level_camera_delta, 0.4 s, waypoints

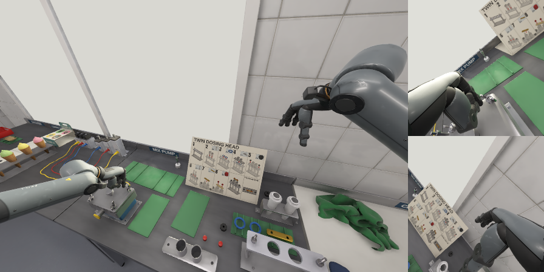R 293 233 381, 0 100 0, 4 0 100, 96, tips 17 -13 122, 29 106 123, 6 107 125, -18 107 121. L -397 562 421, -1 100 0, -31 -1 -95, 0, tips 23 -44 81, 24 -48 124, 6 -44 75, -13 -40 67. Base. Camera 715, 0 55 84, 100 0 0

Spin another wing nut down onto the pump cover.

R500500501 L518512514500500500500t501500500i500501500m500500500r500500500 B500500500
